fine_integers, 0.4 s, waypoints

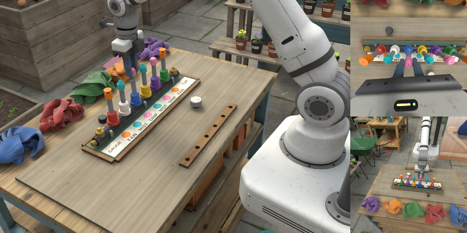R 639 66 186, 0 0 -100, 21 -98 0, 22. Base. Camera -104 746 752, 51 -61 -61, -78 -62 -4
63912,6634,18615,-31220,-3374,-51,2232,0,0,0

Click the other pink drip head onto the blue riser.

63887,6634,16259,-31220,-3377,-36,0,-2,0,-3
